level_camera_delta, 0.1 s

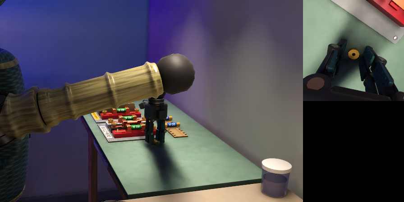R 34 593 1628, 0 100 -1, 84 0 54, 38. Base. Camera 621, 1 26 97, 100 -3 0

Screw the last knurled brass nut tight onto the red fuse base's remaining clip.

R499502500500500500476 B500500500
